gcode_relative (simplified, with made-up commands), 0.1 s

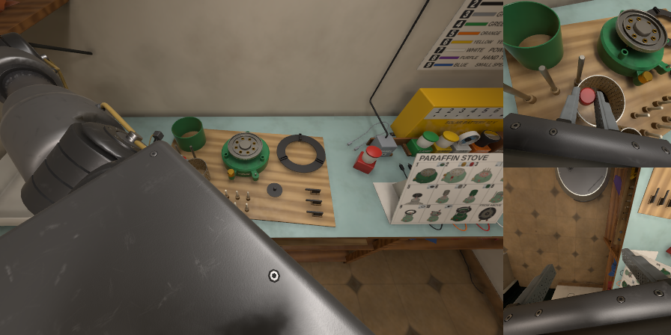R 375 -274 444, 0 0 -100, 48 88 0, 110. L 255 578 144, 68 6 -73, 9 -100 -1, 25. Base. Head 43 56. Camera 102 49 780, 41 39 -83, 69 -73 0

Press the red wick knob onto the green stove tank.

T2 G91 G1 X15.5 Y-20.8 Z-0.1 A0.0 B0.0 C0.0 S0.1
